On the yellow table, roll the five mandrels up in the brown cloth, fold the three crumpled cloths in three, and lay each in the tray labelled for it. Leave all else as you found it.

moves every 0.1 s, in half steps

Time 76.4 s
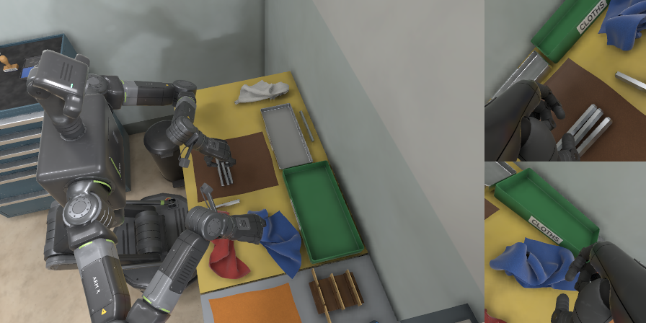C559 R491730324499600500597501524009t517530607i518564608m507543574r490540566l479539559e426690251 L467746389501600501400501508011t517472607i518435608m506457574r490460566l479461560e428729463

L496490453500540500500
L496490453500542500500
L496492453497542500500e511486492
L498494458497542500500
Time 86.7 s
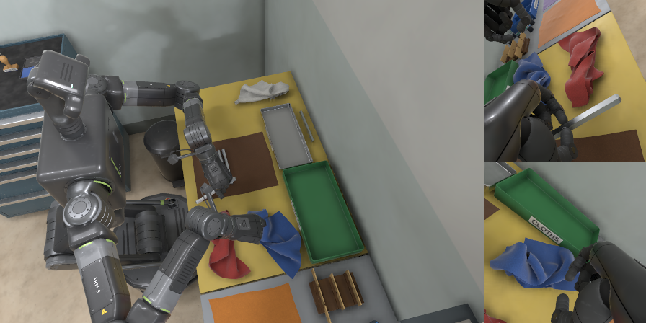C559 R491730324499600500597501524009t517530607i518564608m507543574r490540566l479539559e426690251 L464747367500600500446500584002t518466606i518443608m506455563r490457556l478458551e432726459

L498496533500468500500
L498496533500466500500
L498496533500466500500
L498496535500464500500
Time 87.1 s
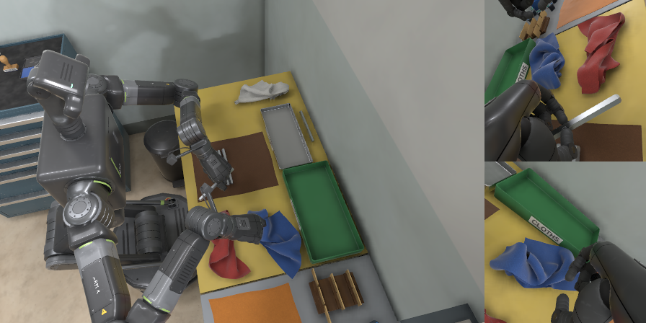C559 R491730324499600500597501524009t517530607i518564608m507543574r490540566l479539559e426690251 L464747373500600500429500570002t518466606i518443608m506455563r490457556l478458551e430727462

L497496534500466500500
L498496533500466500500
L498498533500464500500
L498498533500464500500
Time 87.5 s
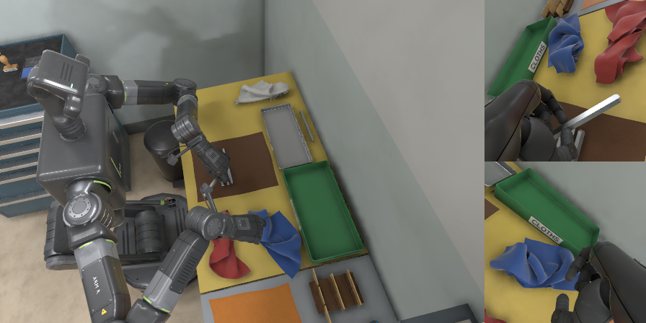C559 R491730324499600500597501524009t517530607i518564608m507543574r490540566l479539559e426690251 L464746378500600499416500555002t518466606i518443608m506455563r490457556l478458551e428728464

L498498533501464499500
L498496533501466499500
L497496531500466500500
L497498531500466500500e500498500
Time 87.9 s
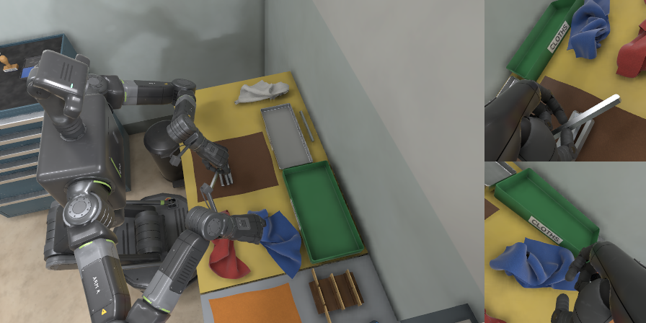C559 R491730324499600500597501524009t517530607i518564608m507543574r490540566l479539559e426690251 L464746385501600499405501531002t518466606i518443608m506455563r490457556l478458551e427730465

L500498531501464501500
L500498531501464501500
L498498530500464500500
L498500530500464500500e504492501
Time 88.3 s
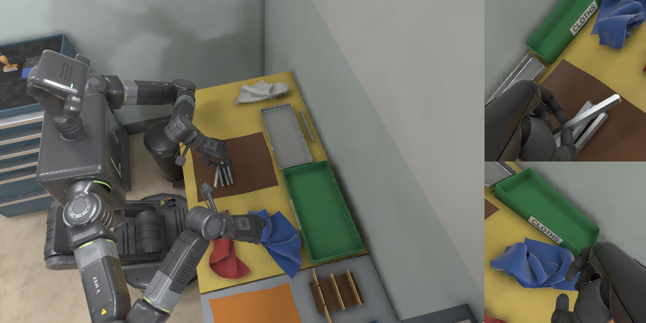C559 R491730324499600500597501524009t517530607i518564608m507543574r490540566l479539559e426690251 L465746391500600500400500507001t518466606i518443608m506455563r490457556l478458551e427730465

L498504530500464500500e508480509
L500508531501464499500e511472511
L500514528500468500500e508476511
L500516523500472500500e507476510
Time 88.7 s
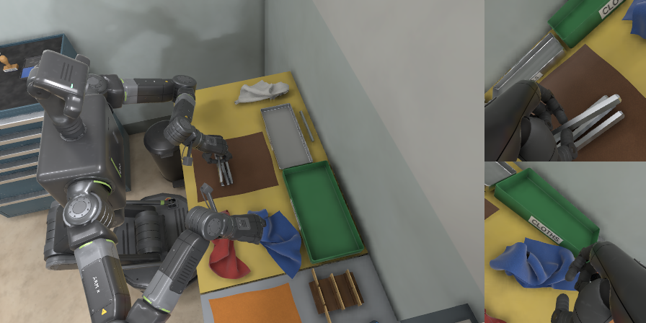C559 R491730324499600500597501524009t517530607i518564608m507543574r490540566l479539559e426690251 L465748396501600500401501484001t518466606i518443608m506455563r490457556l478458551e428726467

L498518516501482501500e506480509
L497518508501490501500e503486506
L496522504e497500506
L499524501e494508503
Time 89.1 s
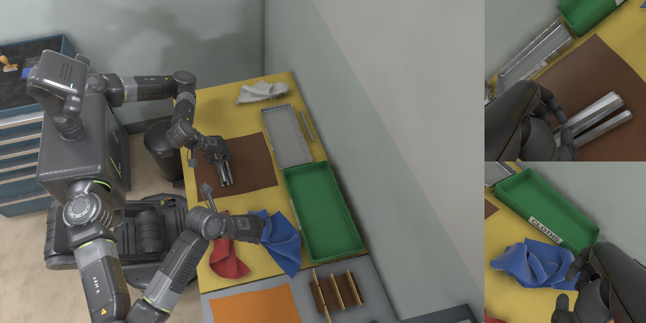C559 R491730324499600500597501524009t517530607i518564608m507543574r490540566l479539559e426690251 L465752398500600500403500475001t518466606i518443608m506455563r490457556l478458551e429724468

L499518501e494508503
Le499504501
hold
hold
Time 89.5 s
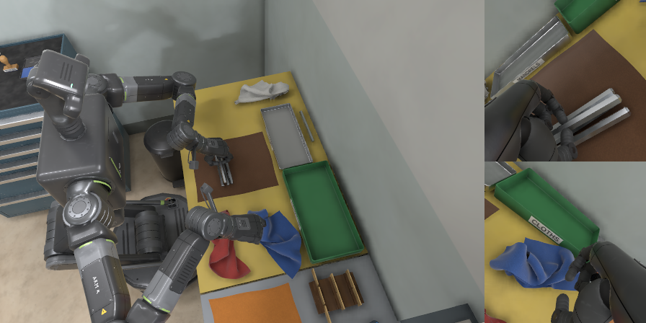C559 R491730324499600500597501524009t517530607i518564608m507543574r490540566l479539559e426690251 L465755398500600500403500475001t518466606i518443608m506455563r490457556l478458551e428725469

L499500501
L499504501499500499500
L499508501
L497510500
